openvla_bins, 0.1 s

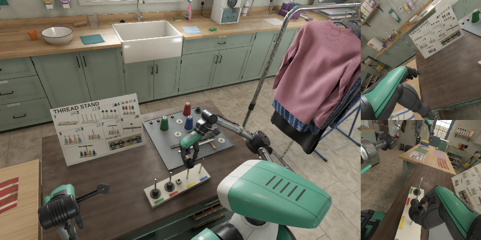R 40 187 986, 2 93 38, -94 15 -32, 13, tips 16 26 124, 16 64 126, 6 45 63, -10 43 56, -22 42 51. L -328 274 666, -9 73 68, 56 60 -57, 96, tips 15 12 123, 21 -106 124, 4 -106 125, -13 -107 122, -28 -104 102. Base. Camera 975, 8 -73 -68

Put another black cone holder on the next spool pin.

128 130 130 128 128 128 0 128 128 128 128 128 128 128 128 128 128 128 128 128 128 128 128 128 128 128 128 128 255 128 128 128 128 128 128 128 128 128 128 128 128 128 128 128 128 128 128
